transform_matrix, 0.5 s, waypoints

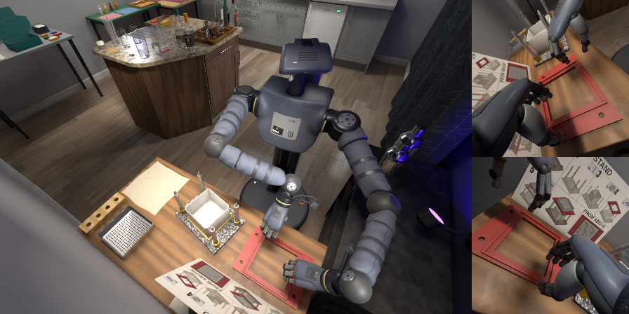R 490 127 94, 2 4 -100, 99 -11 2, 42, tips 15 18 124, 21 75 126, 4 75 125, -13 76 122, -27 78 109. L 604 258 118, -5 -1 -100, -1 100 -1, 70, tips 14 -5 125, 21 -89 126, 4 -89 125, -12 -90 122, -27 -92 108. Base. Camera 860 159 950, -57 -32 -75, -46 89 -2
right matrix: 0.111 0.994 0.021 0.490 0.993 -0.112 0.035 0.127 0.038 0.016 -0.999 0.094; gripper: 0.042; thumb: 0.015 0.018 0.124; index: 0.021 0.075 0.126; middle: 0.004 0.075 0.125; ring: -0.013 0.076 0.122; little: -0.027 0.078 0.109
left matrix: -0.999 -0.014 -0.052 0.604 -0.013 1.000 -0.011 0.258 0.052 -0.010 -0.999 0.118; gripper: 0.070; thumb: 0.014 -0.005 0.125; index: 0.021 -0.089 0.126; middle: 0.004 -0.089 0.125; ring: -0.012 -0.090 0.122; little: -0.027 -0.092 0.108
base: 0.000 0.000 0.000

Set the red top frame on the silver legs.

right matrix: 0.071 0.997 0.006 0.492 0.996 -0.072 0.053 0.139 0.053 0.002 -0.999 0.048; gripper: 0.041
left matrix: -0.996 0.073 -0.053 0.618 0.073 0.997 0.005 0.264 0.053 0.001 -0.999 0.049; thumb: 0.015 -0.004 0.125; ring: -0.012 -0.091 0.122; little: -0.027 -0.092 0.109
